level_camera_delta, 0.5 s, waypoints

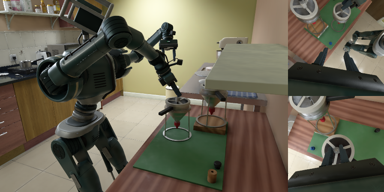R 159 297 940, 52 85 7, 12 0 -99, 21. L 150 170 1234, 2 88 -48, -100 0 -4, 52. Base. Camera 533, -1 31 95, 100 3 0

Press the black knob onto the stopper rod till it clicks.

R500492500500500500536 L500500500 B500500500
